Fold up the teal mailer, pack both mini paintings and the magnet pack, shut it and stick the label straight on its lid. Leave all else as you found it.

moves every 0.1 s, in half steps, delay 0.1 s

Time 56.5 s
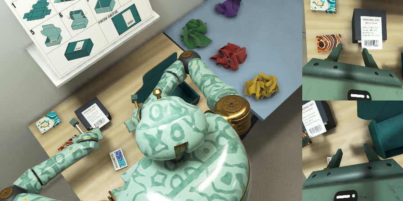C563 R470788361481594529586501552079e520737403 L420792357483584552595499532076e387724272

R428536404483516490500e412534420 L455508494502570499516e487454445
R438536417483512492500 L457506493504560499500e493452473
R449536435486510494500 L462504496504552499500
R462534450488508495500 L468504498502548499503
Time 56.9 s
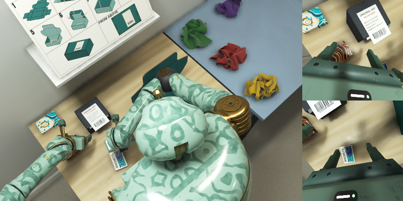C563 R456796342491597520591499542081e505744387 L410794356509583555599499485093e385714265

R478542471491506498500 L468506498502546501500e499492504
R492550492 L468506498502546501500e502530491
R499550502 L472508495500548500500e504550491
R501532504 L474512497502552499500
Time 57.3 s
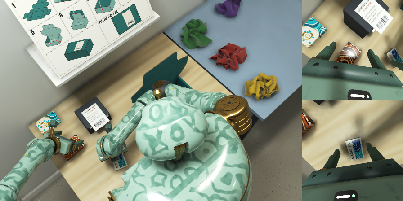C563 R451806337494598516592500539081e505750382 L403796355527583549588500452096e385717264

L477524498502552499500
L491544505502536499500
L504558507502516499500
L507542504
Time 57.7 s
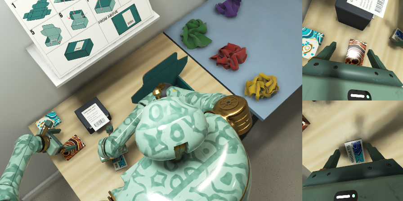C563 R451808337493598516592500539081e505751382 L399803356541582540569500428096e387727270

L504514501
hold
hold
hold
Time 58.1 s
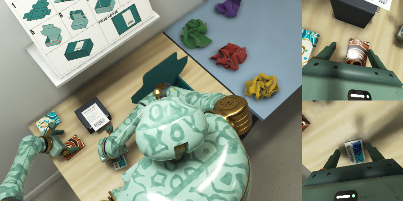C563 R451808337493598516592500539081e505751382 L400806356542582540569500428096e388728271

hold
R511506487500504500500 L507504481500502500500
R522514475500506500500 L515512465
R519524478502506499500 L514524469500502500500
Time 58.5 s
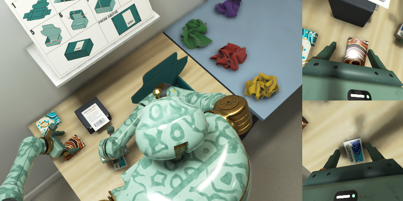C563 R454810335493598516593500537081e506752381 L402808353542582540569500427096e388728268

R509530489500502500470 L508530483500502500470
R503522497 L503522495
R500508500500500500500
hold
